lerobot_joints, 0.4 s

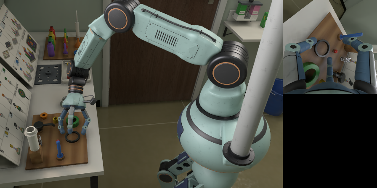R joints 8 65 81 53 65 -93, 486 103 50, -19 75 -64, 76 52 39, 77, tips 0 -47 147, 40 23 147, -40 23 147. Torso joints 292. Base. Camera 142 754 835, 10 -77 -63, -97 -21 10
{"j1.pos": 8.4, "j2.pos": 65.1, "j3.pos": 80.7, "j4.pos": 52.8, "j5.pos": 65.3, "j6.pos": -92.8, "grip.pos": 54, "thumb_x.pos": 0.0, "thumb_y.pos": -46.7, "thumb_z.pos": 146.8, "index_x.pos": 40.1, "index_y.pos": 22.9, "index_z.pos": 146.8, "middle_x.pos": -40.1, "middle_y.pos": 22.9, "middle_z.pos": 146.8, "t1.pos": 291.6, "forward.pos": 0.0, "left.pos": 0.0, "turn_left.pos": 0.0}

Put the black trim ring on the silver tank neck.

{"j1.pos": 7.5, "j2.pos": 65.9, "j3.pos": 80.9, "j4.pos": 53.8, "j5.pos": 64.3, "j6.pos": -93.3, "grip.pos": 54, "thumb_x.pos": 0.0, "thumb_y.pos": -47.2, "thumb_z.pos": 146.8, "index_x.pos": 40.7, "index_y.pos": 23.0, "index_z.pos": 146.9, "middle_x.pos": -40.7, "middle_y.pos": 23.0, "middle_z.pos": 146.9, "t1.pos": 291.6, "forward.pos": 0.0, "left.pos": 0.0, "turn_left.pos": 0.0}
